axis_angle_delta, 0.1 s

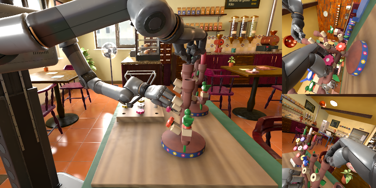R 750 93 317, 5 55 -83, 58 66 47, 0, tips 14 46 120, 24 51 124, 6 53 122, -13 42 59. L 698 159 120, 82 12 -56, -50 64 -59, 8, tips 16 -34 121, 25 -65 124, 6 -53 121, -14 -43 57. Base. Camera 824 -410 369, -41 86 -31, 91 42 -2

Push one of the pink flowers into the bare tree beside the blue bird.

right position: 0.0 0.2 -2.1; rotation: -0.31 0.94 0.15 2.1; thumb: 0.6 2.4 -1.3; index: -0.1 -1.5 -0.7; middle: 0.0 -1.6 -0.7; ring: 0.0 0.0 -0.1
left position: -0.2 -0.3 0.1; rotation: -0.76 -0.59 -0.26 0.1; gripper: 0.0; thumb: 0.4 -2.3 -0.9; index: -0.2 2.2 -0.7; middle: 0.0 0.8 -0.3; ring: 0.0 0.0 0.0
base: 0.0 0.0 0.0
